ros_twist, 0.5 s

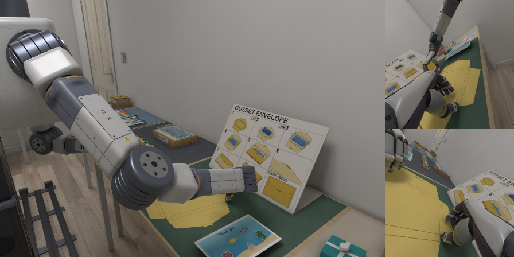R 541 -309 24, 17 29 -94, 49 80 34, 28, tips 12 23 125, 21 66 126, 4 66 125, -12 67 122, -28 69 109. L 348 -152 24, 16 -30 -94, -44 83 -34, 26, tips 17 -25 125, 21 -66 125, 4 -66 125, -12 -67 122, -27 -69 109. Base. Camera -2 -882 547, 54 77 -34, 81 -58 -2

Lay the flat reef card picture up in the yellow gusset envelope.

right_twist: {linear: {x: 0.001, y: -0.002, z: 0.010}, angular: {x: 0.00, y: 0.00, z: 0.00}}
right_gripper: {position: 0.024}
right_thumb: {thumb_x: 0.008, thumb_y: 0.014, thumb_z: -0.002}
right_index: {index_x: 0.000, index_y: 0.000, index_z: 0.000}
right_middle: {middle_x: 0.000, middle_y: 0.000, middle_z: 0.000}
right_ring: {ring_x: 0.000, ring_y: 0.000, ring_z: 0.000}
right_little: {little_x: 0.000, little_y: 0.000, little_z: 0.000}
left_twist: {linear: {x: -0.002, y: 0.002, z: 0.011}, angular: {x: 0.00, y: 0.00, z: 0.00}}
left_gripper: {position: 0.024}
left_thumb: {thumb_x: -0.005, thumb_y: -0.006, thumb_z: -0.001}
left_index: {index_x: 0.000, index_y: 0.000, index_z: 0.000}
left_middle: {middle_x: 0.000, middle_y: 0.000, middle_z: 0.000}
left_ring: {ring_x: 0.000, ring_y: 0.000, ring_z: 0.000}
left_little: {little_x: 0.000, little_y: 0.000, little_z: 0.000}
cmd_vel: {linear: {x: 0.000, y: 0.000}, angular: {z: 0.000}}
